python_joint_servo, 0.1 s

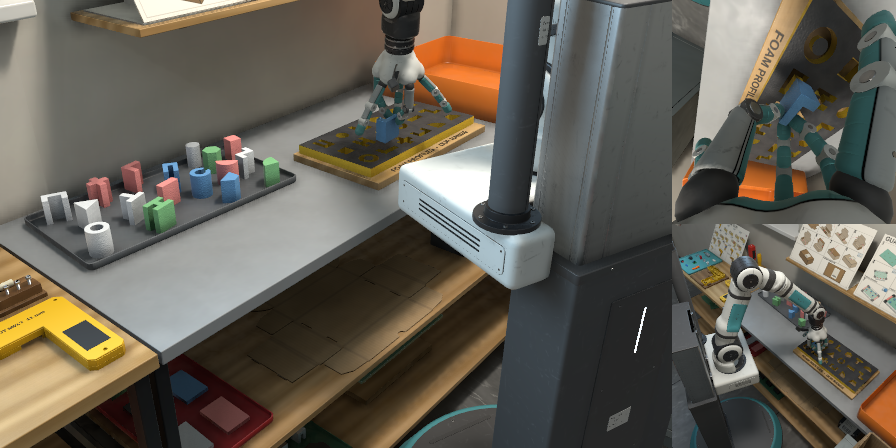R joints -1 13 123 -6 37 8, 517 -8 892, 13 -6 -99, 99 -3 13, 10, tips 0 -13 146, 106 -34 135, 8 10 147, -8 10 147, -106 -34 135. Torso joints 604. Base. Camera -677 764 1410, 78 -41 -48, -47 -88 -2
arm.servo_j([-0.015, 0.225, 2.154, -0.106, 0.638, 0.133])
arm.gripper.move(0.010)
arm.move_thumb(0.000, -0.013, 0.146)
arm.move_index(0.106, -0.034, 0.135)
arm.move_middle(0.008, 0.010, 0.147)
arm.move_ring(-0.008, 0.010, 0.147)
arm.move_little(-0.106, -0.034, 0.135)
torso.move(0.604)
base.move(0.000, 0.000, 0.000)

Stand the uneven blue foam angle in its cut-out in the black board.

arm.servo_j([-0.032, 0.216, 2.212, -0.182, 0.536, 0.219])
arm.gripper.move(0.000)
arm.move_thumb(0.000, -0.011, 0.145)
arm.move_middle(0.007, 0.008, 0.146)
arm.move_ring(-0.006, 0.008, 0.145)
